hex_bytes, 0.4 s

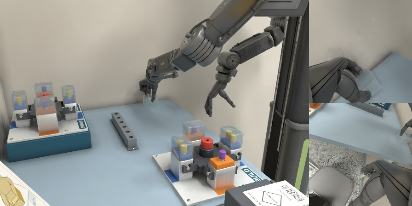R 271 450 1084, 38 90 -22, -92 39 0, 81, tips 13 -10 103, 18 89 104, 3 90 105, -11 90 102, -24 88 86. L -18 427 1176, -5 99 11, 38 12 -92, 36, tips 13 -14 105, 20 -63 105, 5 -63 105, -8 -34 54, -18 -33 49. Base. Camera 1287, 0 36 93, 100 0 0

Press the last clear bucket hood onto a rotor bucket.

7FB8037FF8008008000008008008008008008008008008008008008008008008007EC85B6C5800800800BF780C79F7D67FB84E7E37FF8507EE8008007EF80D7F37EA800800800
